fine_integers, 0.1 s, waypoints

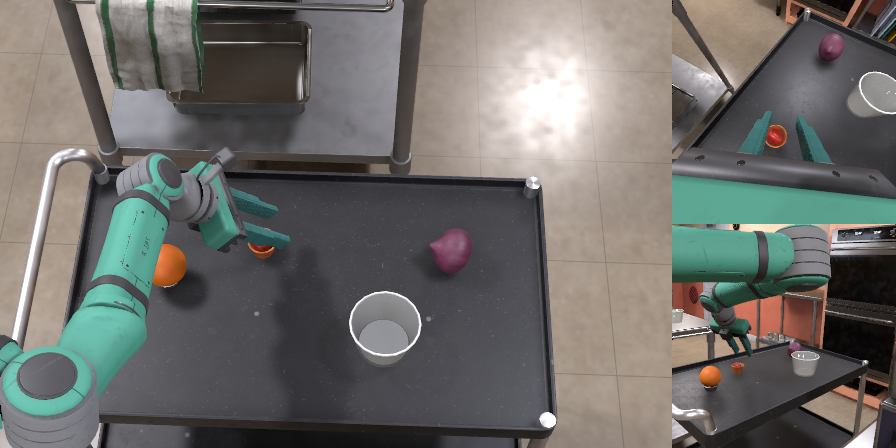R 482 -489 932, 42 -46 -78, -75 -66 -1, 46. Camera -326 -907 2449, 48 19 -86, 36 -93 0
48159,-48871,93224,24972,-11251,8806,4602

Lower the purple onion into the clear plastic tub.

49353,-52961,95367,24951,-11264,8826,7998
